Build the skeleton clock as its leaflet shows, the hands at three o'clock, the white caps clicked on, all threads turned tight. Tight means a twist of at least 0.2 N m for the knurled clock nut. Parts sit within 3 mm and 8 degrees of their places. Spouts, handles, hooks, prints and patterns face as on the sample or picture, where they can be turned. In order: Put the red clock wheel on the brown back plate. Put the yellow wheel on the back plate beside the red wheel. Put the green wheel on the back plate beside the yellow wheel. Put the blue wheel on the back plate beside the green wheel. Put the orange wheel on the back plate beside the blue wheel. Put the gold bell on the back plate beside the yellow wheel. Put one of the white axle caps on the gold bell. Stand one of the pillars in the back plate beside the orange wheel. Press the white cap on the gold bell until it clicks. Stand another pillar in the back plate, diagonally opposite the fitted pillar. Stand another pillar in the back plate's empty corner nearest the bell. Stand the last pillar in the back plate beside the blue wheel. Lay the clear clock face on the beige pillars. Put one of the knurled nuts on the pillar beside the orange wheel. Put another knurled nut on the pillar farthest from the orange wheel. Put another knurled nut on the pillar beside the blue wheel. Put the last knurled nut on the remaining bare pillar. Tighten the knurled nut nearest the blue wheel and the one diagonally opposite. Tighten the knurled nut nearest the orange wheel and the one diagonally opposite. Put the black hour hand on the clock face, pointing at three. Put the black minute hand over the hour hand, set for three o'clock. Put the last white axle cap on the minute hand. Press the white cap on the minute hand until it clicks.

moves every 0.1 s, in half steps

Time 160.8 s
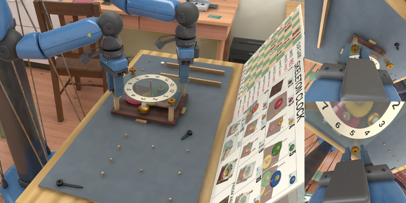C534 R471649480501600500567500426032e395607482 L528649502500600500512500401031e466584550

R504504501499400502500 L504504499498400499500
R504504501499398502500 L502504501498398499500
R504502501500398500500 L503504503499398502500
R504502501500400500500 L504504501499400502500
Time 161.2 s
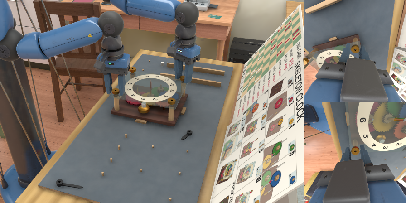C534 R471649480500600500600500494032e396607482 L528649502500600500579500438031e466585550

R504504501500400500500 L504504499500400500500
R501504503500398500500 L502504501500398500500
R501502503500398500500 L504504501500398500500
R504502501500400500500 L504504501500400500500
